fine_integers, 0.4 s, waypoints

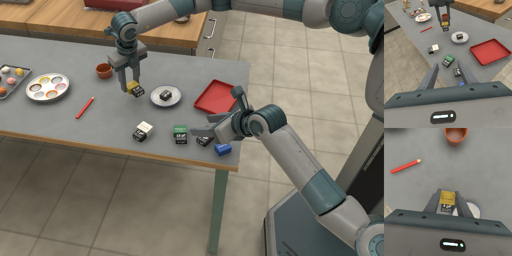R 474 -777 62, 1 -15 -99, -100 -5 0, 44. L 440 -405 130, 8 -77 -63, -99 -11 0, 62. Camera 880 86 843, -42 -52 -74, -77 63 0
47367,-77705,6183,21937,-20941,1666,4373,44001,-40471,13016,17917,-16072,8557,6194

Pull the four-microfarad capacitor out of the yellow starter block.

46034,-59768,7952,22482,-20538,1551,3401,44230,-41781,12444,17928,-16065,8555,6194
